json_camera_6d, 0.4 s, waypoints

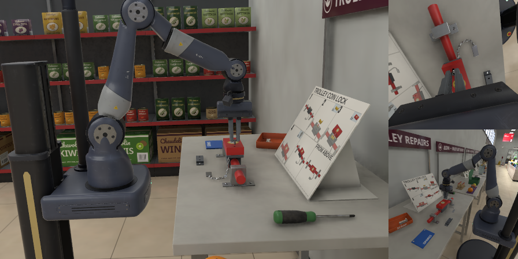R 134 27 1196, 4 97 24, -100 3 6, 10. Base. Camera 432, -4 -97 -23
{"arm": {"position": [0.134, 0.027, 1.196], "rotation": [-0.047, 0.237, -0.970, -0.998, 0.031, 0.055], "gripper": 0.010}, "base": [0.000, 0.000, 0.000]}

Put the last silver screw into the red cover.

{"arm": {"position": [0.134, 0.033, 1.197], "rotation": [-0.047, 0.237, -0.970, -0.998, 0.030, 0.056], "gripper": 0.000}, "base": [0.000, 0.000, 0.000]}
